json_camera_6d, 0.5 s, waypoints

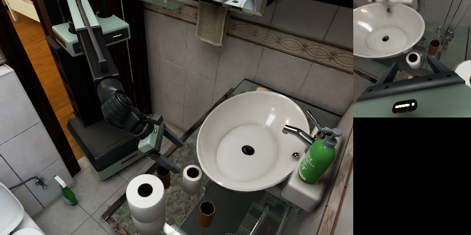R 4 126 772, 65 59 48, -11 69 -71, 94. Camera 809, 1 -72 -69
{"arm": {"position": [0.004, 0.126, 0.772], "rotation": [0.753, -0.412, -0.513, -0.109, 0.691, -0.715], "gripper": 0.094}}

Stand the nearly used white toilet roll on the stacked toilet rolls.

{"arm": {"position": [0.003, 0.168, 0.813], "rotation": [0.753, -0.412, -0.513, -0.109, 0.691, -0.715], "gripper": 0.094}}
